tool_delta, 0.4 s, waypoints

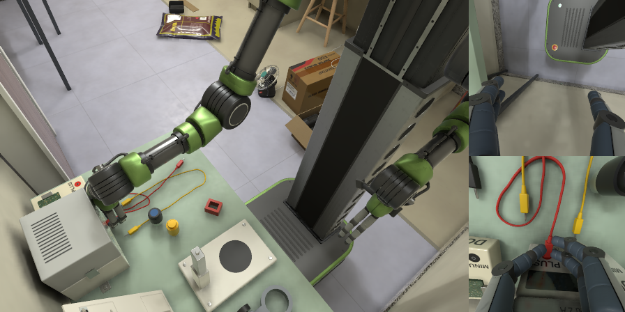R -311 829 382, -5 99 -10, 77 -2 -63, 5, tips 0 -9 144, 12 15 146, -12 12 147. L 392 806 364, -16 98 -11, 79 20 58, 126, tips 0 75 145, 12 -74 147, -12 -74 147. Base. Camera 873, 4 81 59, 100 -4 0

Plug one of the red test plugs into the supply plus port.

R502500500500499500495t500504498i500496499m500495499 L500499500 B500500500
